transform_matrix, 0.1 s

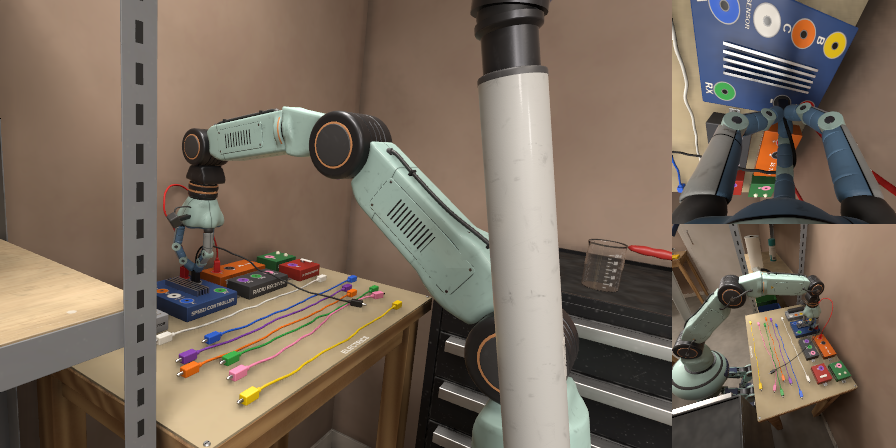R 626 -27 69, 10 0 -100, 97 -24 9, 2, tips 0 -9 145, 9 3 145, -7 6 146. Base. Camera -112 595 356, 53 -83 -19, -83 -55 8
matrix: 0.241 0.966 0.097 0.626 0.970 -0.243 0.004 -0.027 0.027 0.093 -0.995 0.069; gripper: 0.002; thumb: 0.000 -0.009 0.145; index: 0.009 0.003 0.145; middle: -0.007 0.006 0.146
base: 0.000 0.000 0.000

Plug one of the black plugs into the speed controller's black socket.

matrix: 0.242 0.966 0.091 0.625 0.970 -0.243 0.004 -0.026 0.026 0.088 -0.996 0.071; gripper: 0.000; thumb: 0.000 -0.001 0.141; index: -0.004 -0.002 0.138; middle: 0.005 -0.003 0.138
